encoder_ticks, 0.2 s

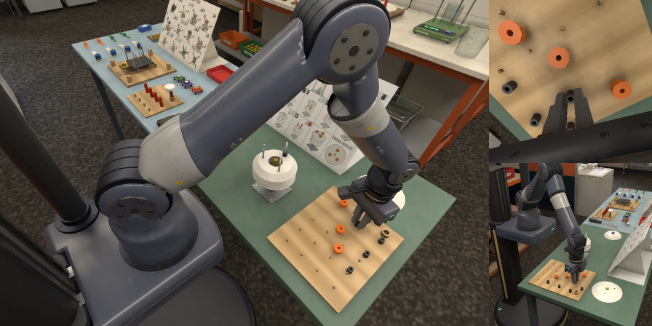R joints 29 58 80 -1 43 -13, 494 -240 28, -1 0 -100, 26 96 0, 13. Torso joints 584. Base. Camera 11 -330 644, 45 52 -72, 77 -64 2
2376,2704,2953,2041,2542,1899,13,584,0,0,2048

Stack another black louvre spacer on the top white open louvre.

2375,2695,2953,2041,2551,1899,9,584,0,0,2048
